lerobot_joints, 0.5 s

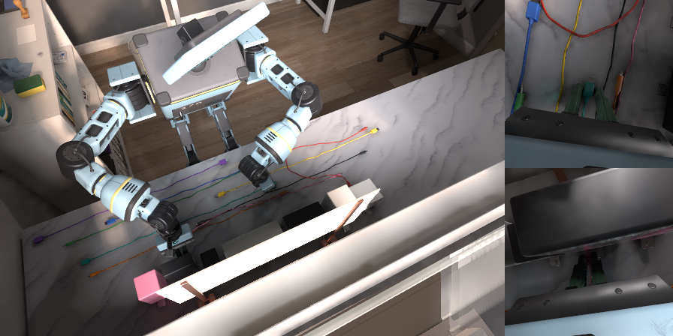R joints 139 43 -117 89 82 -57 50, 666 -283 42, 41 -1 -91, 0 -100 1, 10. L joints 133 14 -112 89 92 -95 163, 529 125 15, 0 43 -90, 100 -1 0, 25. Torso joints 287. Base. Camera 981 -167 1069, -45 21 -87, 42 91 0
{"right_j1.pos": 139.3, "right_j2.pos": 42.7, "right_j3.pos": -117.4, "right_j4.pos": 89.1, "right_j5.pos": 82.0, "right_j6.pos": -56.6, "right_j7.pos": 50.4, "right_grip.pos": 9, "left_j1.pos": 133.4, "left_j2.pos": 13.8, "left_j3.pos": -112.0, "left_j4.pos": 89.3, "left_j5.pos": 91.8, "left_j6.pos": -94.5, "left_j7.pos": 162.6, "left_grip.pos": 23, "t1.pos": 287.0, "forward.pos": 0.0, "left.pos": 0.0, "turn_left.pos": 0.0}

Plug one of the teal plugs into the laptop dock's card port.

{"right_j1.pos": 139.2, "right_j2.pos": 42.8, "right_j3.pos": -117.3, "right_j4.pos": 89.1, "right_j5.pos": 81.4, "right_j6.pos": -56.1, "right_j7.pos": 50.8, "right_grip.pos": 22, "left_j1.pos": 133.0, "left_j2.pos": 14.0, "left_j3.pos": -112.1, "left_j4.pos": 89.3, "left_j5.pos": 91.3, "left_j6.pos": -93.9, "left_j7.pos": 162.8, "left_grip.pos": 0, "t1.pos": 286.9, "forward.pos": -0.3, "left.pos": 0.1, "turn_left.pos": 0.0}
